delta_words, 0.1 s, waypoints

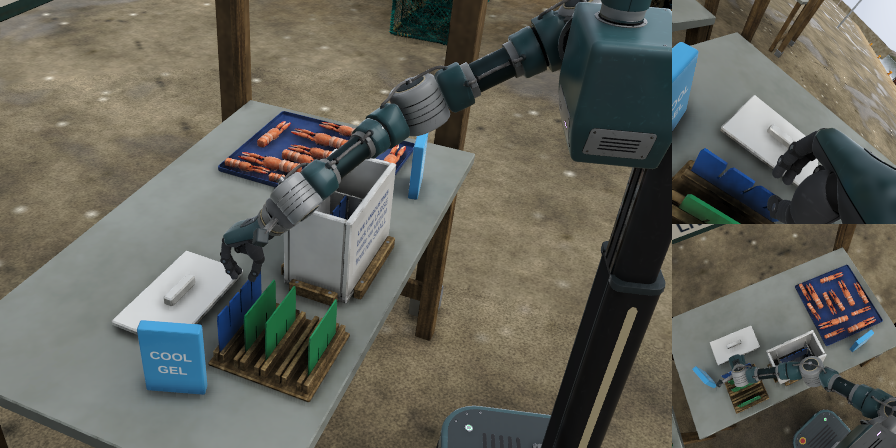R -143 907 1096, 0 100 -1, -92 1 39, 18, tips 15 30 124, 24 63 125, 6 64 125, -10 40 66, -21 39 60. Base. Camera 1063, 2 58 81, 100 -4 0

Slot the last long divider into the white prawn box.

R down 30 away 4 tipaway 0 open 1t500499500i500500500m500500500r500500500l500500500 B501499500
